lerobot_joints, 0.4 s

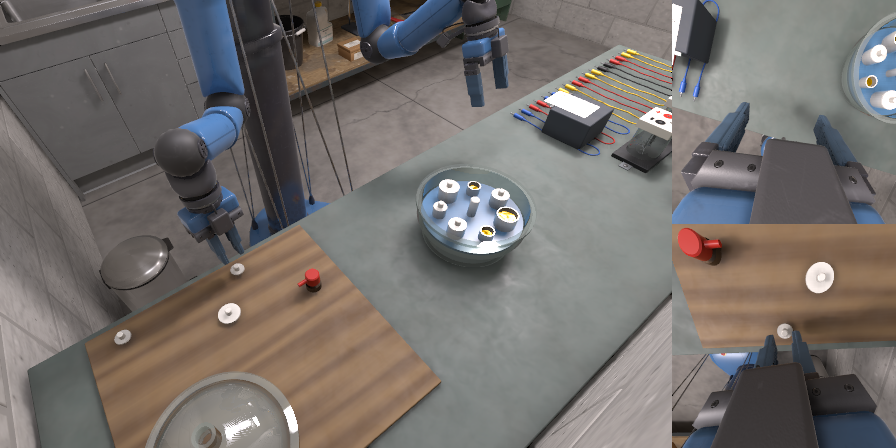R joints 43 -1 118 7 -109 -39, 359 -442 76, 17 0 -99, -3 -100 0, 24. L joints -1 8 126 -1 -111 1, 508 209 184, 39 0 -92, 0 -100 0, 94. Torso joints 747. Base. Camera 850 -601 663, -49 44 -75, 71 70 -5
{"right_j1.pos": 43.2, "right_j2.pos": -1.2, "right_j3.pos": 117.7, "right_j4.pos": 6.9, "right_j5.pos": -109.0, "right_j6.pos": -38.6, "right_grip.pos": 26, "left_j1.pos": -1.1, "left_j2.pos": 7.9, "left_j3.pos": 125.8, "left_j4.pos": -0.5, "left_j5.pos": -110.8, "left_j6.pos": 0.8, "left_grip.pos": 100, "t1.pos": 747.0, "forward.pos": 0.0, "left.pos": 0.0, "turn_left.pos": 0.0}

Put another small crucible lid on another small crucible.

{"right_j1.pos": 43.1, "right_j2.pos": -1.6, "right_j3.pos": 116.6, "right_j4.pos": 6.8, "right_j5.pos": -107.5, "right_j6.pos": -38.7, "right_grip.pos": 26, "left_j1.pos": -1.1, "left_j2.pos": 7.9, "left_j3.pos": 125.9, "left_j4.pos": -0.5, "left_j5.pos": -110.8, "left_j6.pos": 0.8, "left_grip.pos": 100, "t1.pos": 746.9, "forward.pos": 0.1, "left.pos": 0.1, "turn_left.pos": 0.0}
